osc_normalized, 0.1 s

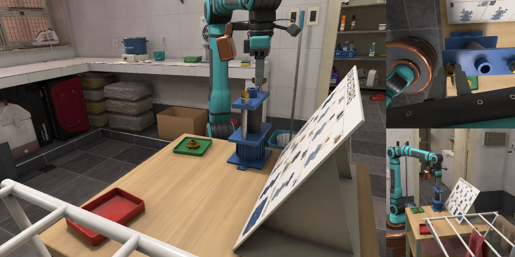R 566 154 1017, 0 0 -100, 99 -14 0, 17. Camera 1333 107 1170, -91 -18 -36, -18 98 -5

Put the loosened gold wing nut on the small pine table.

[0.001, 0.006, 0.006, 0.000, 0.001, 0.327, 1.00]
